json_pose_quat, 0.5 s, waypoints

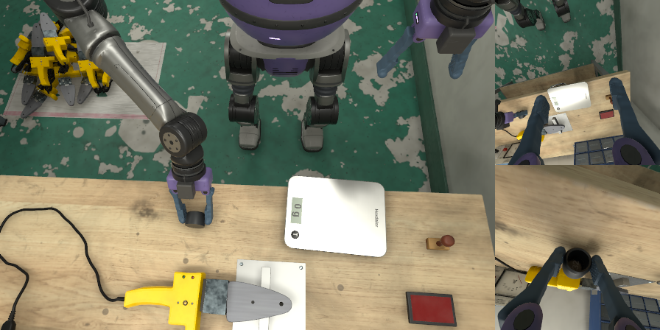R 674 -199 29, 56 1 -83, 1 100 1, 41. L 471 205 298, 0 0 -100, 0 100 0, 100. Camera 836 -24 761, -37 -8 -93, -6 100 -6
{"right": {"position": [0.674, -0.199, 0.029], "rotation": [0.293, 0.004, 0.956, 0.004], "gripper": 0.041}, "left": {"position": [0.471, 0.205, 0.298], "rotation": [0.000, 0.001, -1.000, 0.000], "gripper": 0.100}}

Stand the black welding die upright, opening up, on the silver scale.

{"right": {"position": [0.670, -0.151, 0.080], "rotation": [0.171, 0.209, 0.956, 0.116], "gripper": 0.039}}
